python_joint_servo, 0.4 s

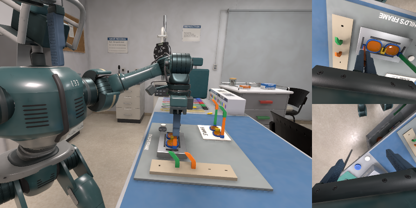R joints 156 32 -121 88 -38 103 -133, 378 -175 304, 0 0 -100, 0 100 0, 110. L joints 121 47 -108 107 -68 90 -95, 427 206 92, 0 0 -100, -49 87 0, 4. Torso joints 257. Base. Camera 662 -257 300, -55 81 -23, 82 57 3
right.servo_j([2.723, 0.550, -2.115, 1.529, -0.658, 1.803, -2.330])
right.gripper.move(0.110)
left.servo_j([2.114, 0.828, -1.877, 1.862, -1.195, 1.572, -1.652])
left.gripper.move(0.004)
torso.move(0.257)
base.move(0.000, 0.000, 0.000)

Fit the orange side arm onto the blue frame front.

right.servo_j([2.723, 0.551, -2.116, 1.530, -0.659, 1.802, -2.329])
left.servo_j([2.111, 0.828, -1.878, 1.864, -1.197, 1.569, -1.651])
left.gripper.move(0.022)
